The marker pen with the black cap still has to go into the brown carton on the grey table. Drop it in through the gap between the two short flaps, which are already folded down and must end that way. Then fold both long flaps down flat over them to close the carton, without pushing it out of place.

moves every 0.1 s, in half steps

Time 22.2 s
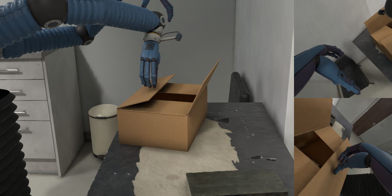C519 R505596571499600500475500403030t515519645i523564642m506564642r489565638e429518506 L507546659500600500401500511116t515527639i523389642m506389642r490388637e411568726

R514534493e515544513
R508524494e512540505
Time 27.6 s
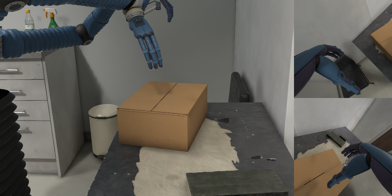C519 R505569551523597506518502402104t515482642i523602643m506601642r489603637e415502472 L507547659500600500401500511116t515527639i523389642m506389642r490388637e411568726

Rt500491497i500509500m500510500r500509500
hold
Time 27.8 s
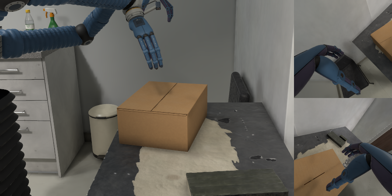C519 R505569551523597506518502402116t515475639i523609643m506610642r489610637e415502472 L507547659500600500401500511116t515527639i523389642m506389642r490388637e411568726

hold
hold
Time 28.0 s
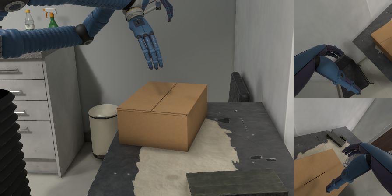C519 R505569551523597506518502402116t515473639i523611643m506611642r489611637e415502472 L507547659500600500401500511116t515527639i523389642m506389642r490388637e411568726

hold
hold
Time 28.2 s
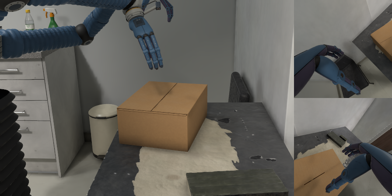C519 R505569551523597506518502402116t515473639i523611643m506611642r489611637e415502472 L507547659500600500401500511116t515527639i523389642m506389642r490388637e411568726

hold
hold
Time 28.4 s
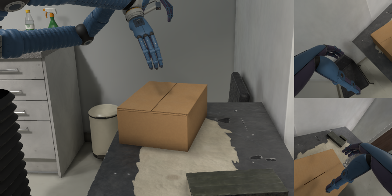C519 R505569551523597506518502402116t515473639i523611643m506611642r489611637e415502472 L507547659500600500401500511116t515527639i523389642m506389642r490388637e411568726

hold
hold
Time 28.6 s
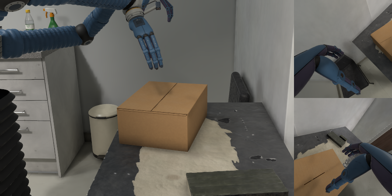C519 R505569551523597506518502402116t515473639i523611643m506611642r489611637e415502472 L507547659500600500401500511116t515527639i523389642m506389642r490388637e411568726

done
